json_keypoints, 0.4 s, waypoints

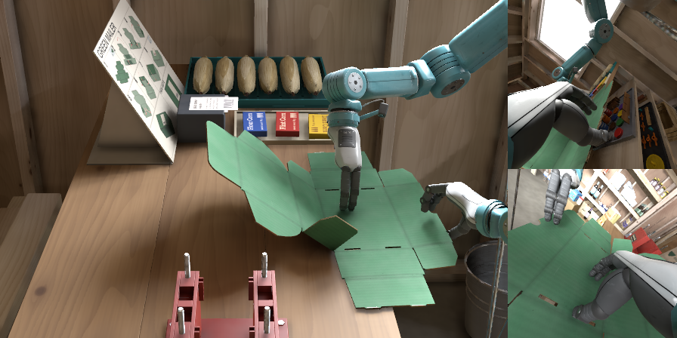R 469 -58 17, 1 1 -100, 6 100 1, 66, tips 16 5 124, 21 85 125, 4 86 125. L 308 36 17, 38 -45 -81, -33 75 -57, 45, tips 17 -16 125, 21 -76 125, 4 -76 125. Base. Camera 668 1201 772, -1 -88 -48, -100 1 0
{"right": {"points": [468.0, -59.7, 136.6, 466.2, -101.2, 16.1, 471.6, -15.7, 17.1], "thumb": [16.1, 4.6, 123.7], "index": [21.1, 84.7, 125.0], "middle": [4.2, 85.9, 124.8]}, "left": {"points": [262.0, 89.4, 113.6, 296.9, 60.0, -2.1, 318.4, 11.0, 35.2], "thumb": [16.8, -16.1, 124.8], "index": [21.3, -76.4, 125.3], "middle": [4.5, -76.3, 125.1]}, "base": [0.0, 0.0, 0.000]}

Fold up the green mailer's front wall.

{"right": {"points": [466.9, -61.3, 123.0, 464.1, -102.0, 2.8, 469.6, -19.6, 3.2], "thumb": [15.1, 7.8, 123.9], "index": [21.5, 85.4, 125.2], "middle": [4.4, 86.0, 125.8]}, "left": {"points": [304.7, 89.3, 174.7, 338.6, 55.1, 61.7, 356.7, 15.6, 91.4], "thumb": [14.6, -18.0, 123.9], "index": [21.3, -77.0, 124.7], "middle": [4.5, -75.9, 125.2]}, "base": [-0.6, 0.0, 0.000]}
